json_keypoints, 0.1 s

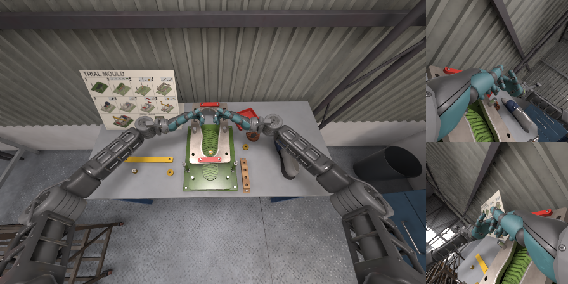R 547 -22 160, -46 86 -23, 87 49 9, 0, tips 65 96 79, 23 82 107, 5 87 114, -13 80 107. L 546 52 158, -43 -87 -23, -88 46 -10, 0, tips 64 -96 79, 23 -80 105, 4 -85 111, -13 -78 106. Base. Head 0 63. Camera 223 0 672, 45 0 -89, 0 -100 0
{"right": {"points": [602.0, -125.4, 186.7, 538.3, -27.1, 158.6, 555.7, -17.3, 160.5], "thumb": [64.6, 96.4, 79.0], "index": [23.3, 81.7, 106.5], "middle": [4.6, 87.5, 113.7], "ring": [-13.0, 80.2, 106.6]}, "left": {"points": [596.9, 157.0, 185.9, 536.7, 56.7, 157.3, 554.3, 47.6, 159.3], "thumb": [64.4, -95.9, 79.2], "index": [23.1, -80.5, 104.7], "middle": [4.4, -84.7, 110.9], "ring": [-13.4, -78.4, 105.8]}, "base": [0.0, 0.0, 0.000], "head": [-0.002, 1.103]}

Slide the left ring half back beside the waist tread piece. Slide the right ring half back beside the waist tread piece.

{"right": {"points": [602.2, -125.4, 186.8, 538.5, -27.1, 158.7, 555.8, -17.4, 160.6], "thumb": [64.6, 95.4, 80.0], "index": [23.4, 80.7, 105.3], "middle": [4.6, 83.6, 110.7], "ring": [-12.8, 78.1, 105.8]}, "left": {"points": [597.2, 157.3, 185.8, 536.9, 57.0, 157.2, 554.6, 47.8, 159.1], "thumb": [64.5, -95.8, 79.2], "index": [23.1, -80.3, 104.6], "middle": [4.4, -84.5, 110.9], "ring": [-13.1, -78.8, 106.3]}, "base": [0.0, -0.1, 0.000], "head": [-0.003, 1.102]}
